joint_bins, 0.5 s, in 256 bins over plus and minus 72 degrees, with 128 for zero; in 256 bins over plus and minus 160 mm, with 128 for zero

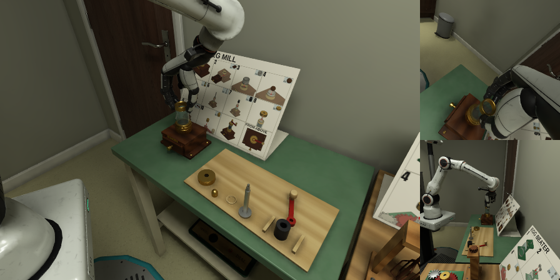R joints -15 23 91 7 96 -145, 520 257 159, -1 0 -100, -51 86 1, 33, tips 21 41 176, 34 96 178, 8 94 177, -14 58 85, -30 57 77. Torso joints 453. Base. Camera 330 -362 513, 33 72 -61, 90 -43 -2

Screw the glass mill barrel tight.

128 98 168 166 57 209 35 128 128 128 128 128 128 128 128 128 128 129 126 128 129 126 128 128 128 128
